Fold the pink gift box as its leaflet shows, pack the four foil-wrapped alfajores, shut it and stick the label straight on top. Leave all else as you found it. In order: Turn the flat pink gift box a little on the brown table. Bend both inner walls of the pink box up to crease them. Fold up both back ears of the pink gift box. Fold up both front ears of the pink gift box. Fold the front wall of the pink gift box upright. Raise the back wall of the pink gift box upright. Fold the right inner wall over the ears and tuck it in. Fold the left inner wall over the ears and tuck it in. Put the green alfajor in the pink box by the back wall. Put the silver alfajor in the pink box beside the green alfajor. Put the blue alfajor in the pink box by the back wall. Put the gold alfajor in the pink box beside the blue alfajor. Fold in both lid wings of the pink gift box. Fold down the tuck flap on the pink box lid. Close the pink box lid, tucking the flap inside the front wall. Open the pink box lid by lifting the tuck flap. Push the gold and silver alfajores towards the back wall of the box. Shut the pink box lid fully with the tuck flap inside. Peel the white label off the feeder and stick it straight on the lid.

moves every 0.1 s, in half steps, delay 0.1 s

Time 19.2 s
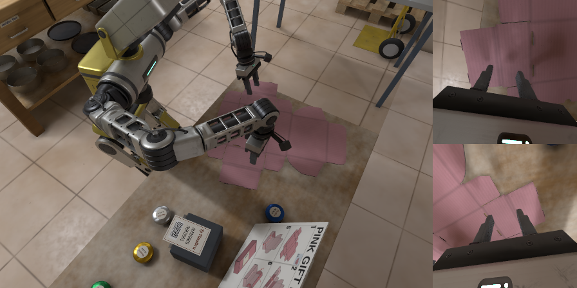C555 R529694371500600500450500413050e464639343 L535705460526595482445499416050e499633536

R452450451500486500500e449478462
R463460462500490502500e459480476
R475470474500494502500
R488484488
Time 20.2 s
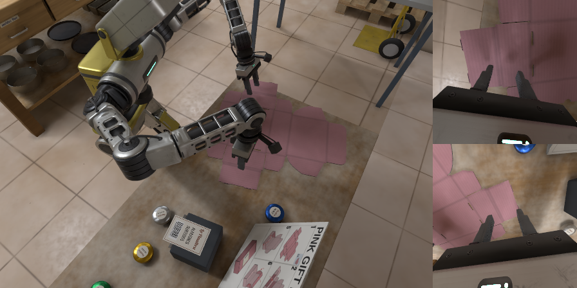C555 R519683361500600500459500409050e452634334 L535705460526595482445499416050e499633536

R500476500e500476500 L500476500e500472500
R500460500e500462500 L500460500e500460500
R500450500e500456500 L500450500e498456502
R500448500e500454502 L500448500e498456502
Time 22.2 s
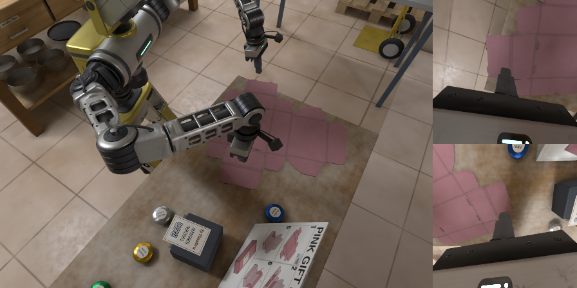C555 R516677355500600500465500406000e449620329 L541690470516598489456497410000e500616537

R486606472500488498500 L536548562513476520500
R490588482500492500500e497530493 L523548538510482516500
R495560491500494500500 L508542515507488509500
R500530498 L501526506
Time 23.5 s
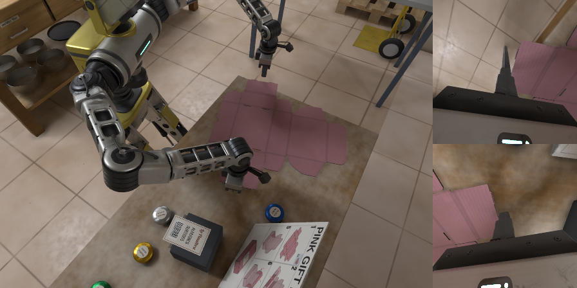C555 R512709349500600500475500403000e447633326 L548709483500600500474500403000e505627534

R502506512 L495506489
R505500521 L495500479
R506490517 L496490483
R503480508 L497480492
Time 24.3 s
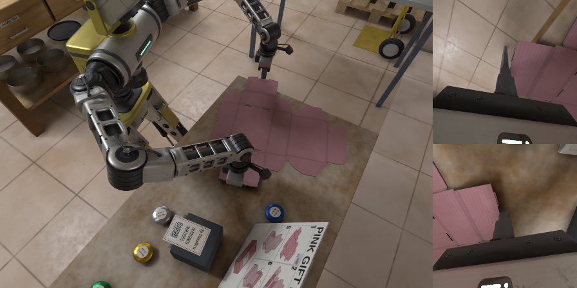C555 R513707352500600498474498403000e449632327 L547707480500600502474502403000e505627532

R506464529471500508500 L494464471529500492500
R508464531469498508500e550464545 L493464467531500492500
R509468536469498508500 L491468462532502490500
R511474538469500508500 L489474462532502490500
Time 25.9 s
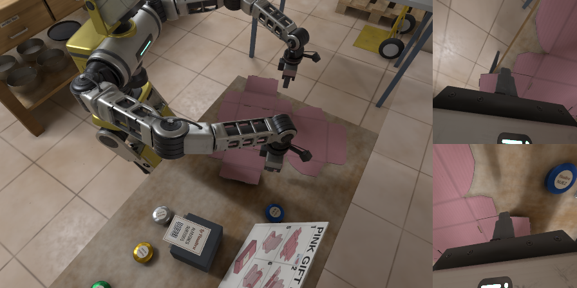C555 R541701362500600501475501403000e471634348 L566701457500600500474500403000e514631504

hold
hold
R500528502 L500528498
R501550504 L499550494
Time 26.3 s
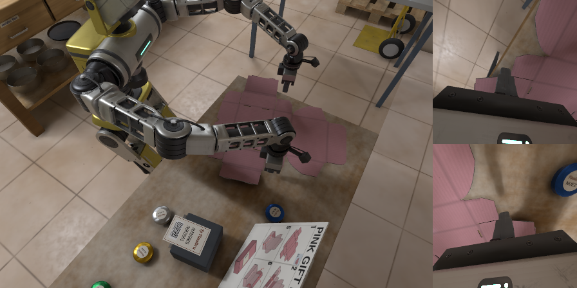C555 R542704363500600500475500403000e472636349 L567704456500600500474500403000e515632503

R502546502 L497546493
R502522502 L499522496
R503506510 L497506490
R503500521 L495500481
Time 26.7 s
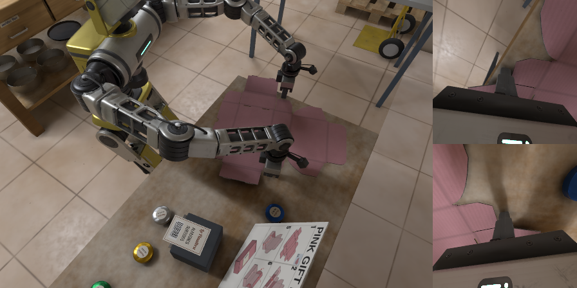C555 R542712363500600500474500403000e473640350 L566712455500600501474501403000e515636501

R504488517 L494488483
R503474508 L497474492
R504464515 L496464485
R505460521 L495462481
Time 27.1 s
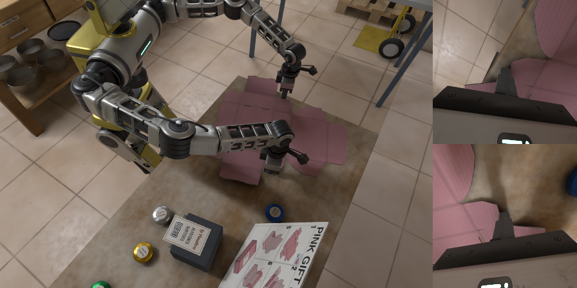C555 R542709366500600499474499403000e473639351 L566709453500600501474501403000e515635500

R506464527 L492464473
R506474527 L493474475496502501500
R498502498508498499500 L499502504492502503500
R491532466514498498500 L509532536485500504500
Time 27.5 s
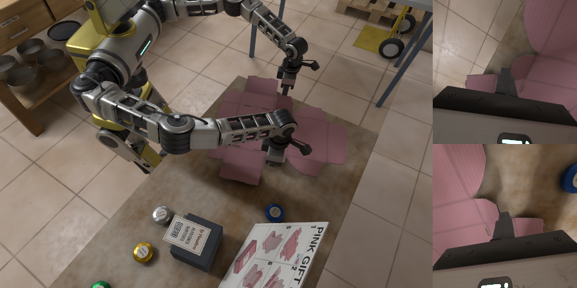C555 R543702369500600499474499403000e474635352 L565702450500600501474501403000e515632499

R489548460517500496500 L511546540483500506500
R495542479517502494500 L505542521481500503500e498526526
R501526506517500494500 L499526494483500504500
R507510523515500496500 L493510475485500504500
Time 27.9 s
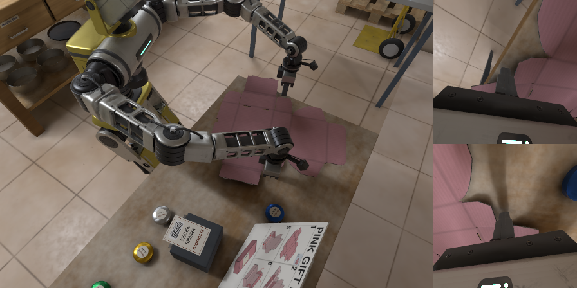C555 R542709363502600508475509404000e470641346 L566709455497600491474491404000e514637506

R509492525517500496500 L494492473485500504500
R505480521517500496500 L495480479483500504500
R505468525517500494500e497484492 L493468477483500504500
R507460533515498496500e500482498 L490460468485500504500
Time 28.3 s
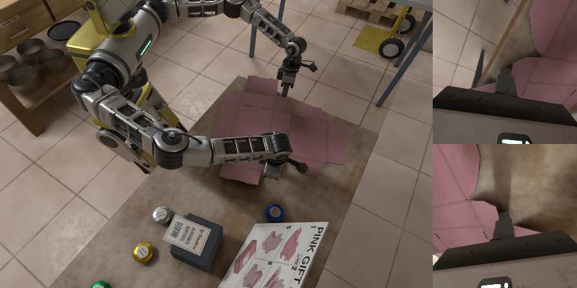C555 R543709367506597522475522406000e469642345 L565709451494598479475478406000e514638507

R510462544510498497500 L486462456489502505500
R511470552508500499500 L485470449492502503500
R513474550506500499500 L487474450492500501500
R511482548508500497500 L486482454492500501500
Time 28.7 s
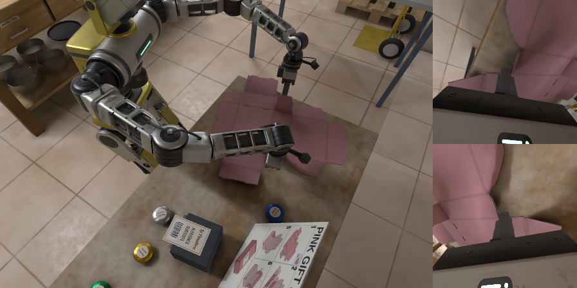C555 R545701375508595530476531408000e470639346 L563702443492595471475469408000e514636507

R514492546508500497500 L486492454492500503500
R513502548510500497500 L487502450492500503500
R513512550512500498500 L489512452489500505500
R512522546513500496500 L488522454487500504500
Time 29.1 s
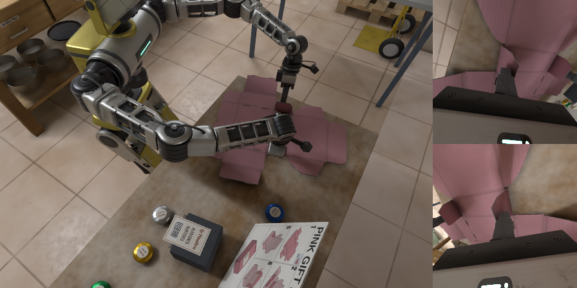C555 R548699385510593536476537410000e472640349 L560699433490593465476464410000e515637503

R511532538 L489532462
R508538527 L492536471496500499500
R504532517 L496532483
R501524508 L497524492
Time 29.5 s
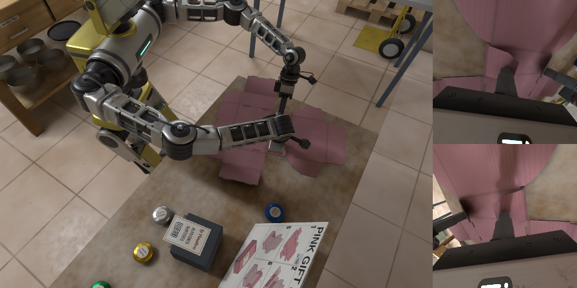C555 R550704393511591541477542412000e475644354 L558704426489591460476458412000e515642498

R500514502 L500514498
R500506500
hold
hold
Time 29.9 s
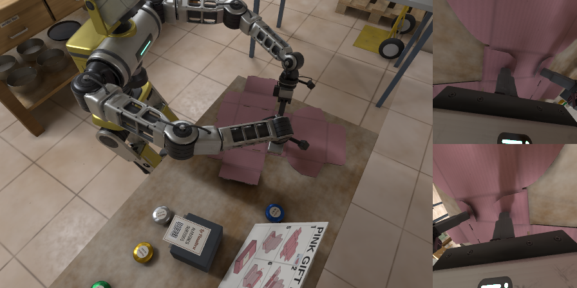C555 R550708395511591541477542412000e475646355 L558709424489591459476458413000e515644497

hold
R494462487498500502500 L500462514504500499500
R484424473493500503500 L498424530508500499500e502444531
R464412471486500502500 L484414544513500496500e500432542
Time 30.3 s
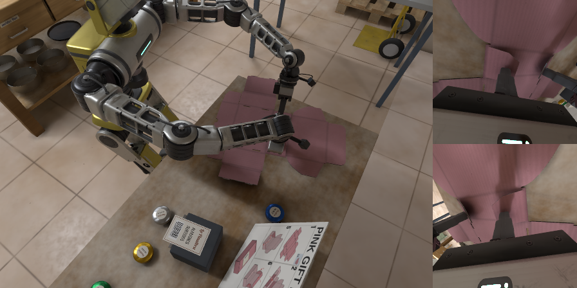C555 R549703393511591540477541412000e475645353 L558703426489591461476459412000e515642498

R443432474479500505500 L464432552519500495500e492434553
R424464477477500507500 L446462557523500495500e488444557
R410488481479500507500 L431486561523500495500
R401504484479500507500e456464455 L421504562523500495500
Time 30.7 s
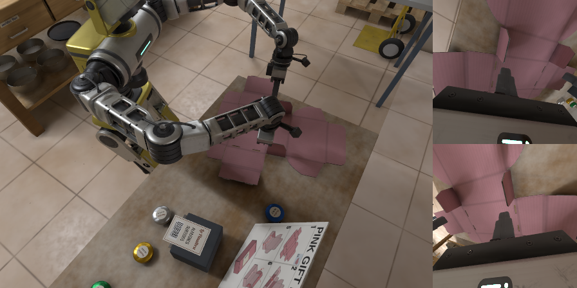C555 R536691388508596526476527407000e468633344 L549691437493596474475473407000e513628509

R401504486477500507500e461468464 L421506562523500495500
R401506486477500507500e462476468 L423508562525500495500
R404512482477500507500e465484473 L425510562523500495500
R409524475481500507500e463490473 L430522565521502495500
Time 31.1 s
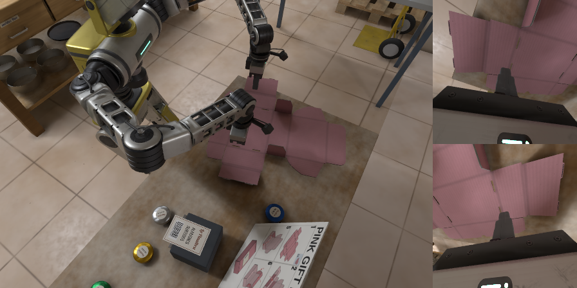C555 R514693384503600509474510404000e459626335 L532693451498600491474491404000e510621520

R413534470485500506500 L440534570517502496500
R422546465 L450546570
R432550464 L461550565
R459534476 L476534541
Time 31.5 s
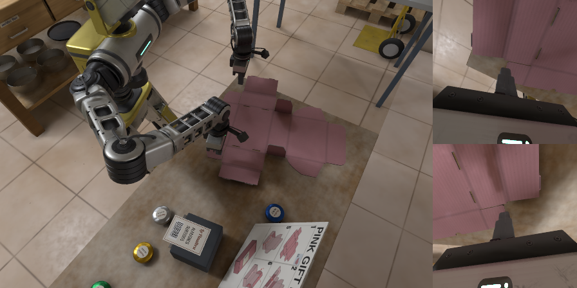C555 R497701377501600500474500403000e449627328 L520701465500600500474500404000e505620530

R487512492 L492512513
R500502498
hold
R500504500 L500504500
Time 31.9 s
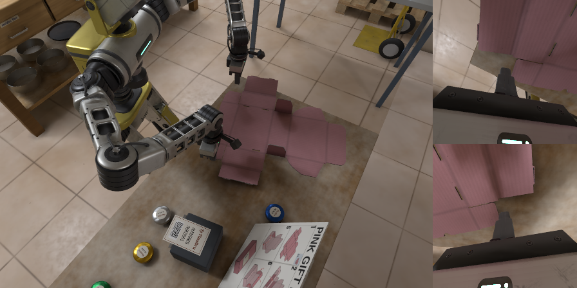C555 R493704375501600500474500403000e445629325 L518704469500600500474500404000e503623535

R500526502500498500500 L494526497500498500500
R500548502 L491548493
R502542500500498500500 L493542495500498500500
R502522500 L497522495
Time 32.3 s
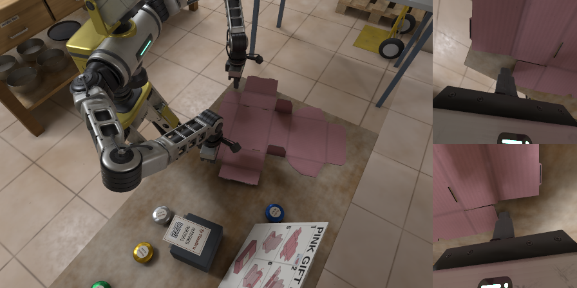C555 R493710376500600500475500403000e446631325 L517710468500600500475500403000e505625533

R503508510 L496508487
R503500521 L495500481e509492479
R506488517500500500500 L496488483
R503474508 L499474492
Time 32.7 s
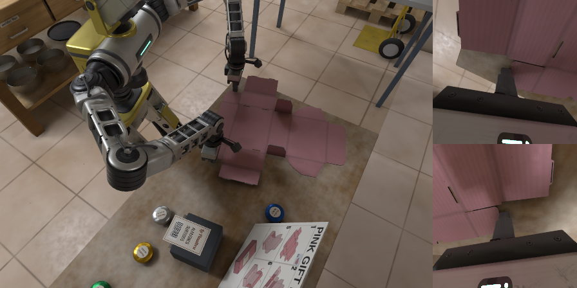C555 R494712378500600500475500403000e448633327 L516712466500600500475500403000e506626530

R502464514 L496464487
R503462519 L495460481
R507464525e511476510 L493464475
R507474523 L493474475
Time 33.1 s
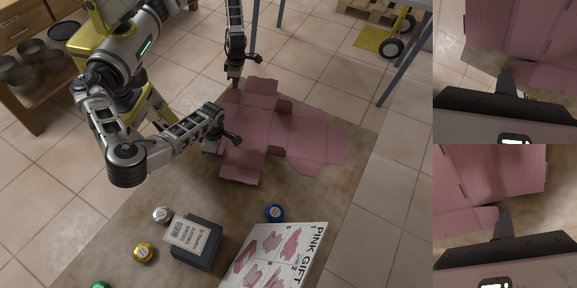C555 R494704380500600499475499403000e449630327 L516704464501600501475501403000e506622529

R499502496508500497500 L501502504492500503500
R491530464515500496500 L509532536485500504500
R489546460517500496500 L511546540483500506500
R495544479517498494500 L505544521483500504500
